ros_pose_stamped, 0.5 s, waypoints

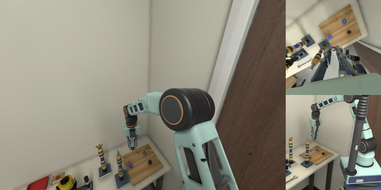R 442 324 244, 1 0 -100, 44 -90 0, 20. Base. Camera 10 156 800, 90 21 -38, 22 -97 0
pose: {position: {x: 0.4421, y: 0.3244, z: 0.2439}, orientation: {x: -0.975, y: -0.223, z: -0.003, w: 0.001}}
gripper: {position: 0.0196}
base: {forward: 0.0000, left: 0.0000, turn_left: 0.000}

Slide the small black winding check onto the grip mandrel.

pose: {position: {x: 0.3952, y: 0.3819, z: 0.2981}, orientation: {x: -0.984, y: -0.176, z: -0.002, w: 0.000}}
gripper: {position: 0.0100}
base: {forward: -0.0001, left: -0.0001, turn_left: 0.000}
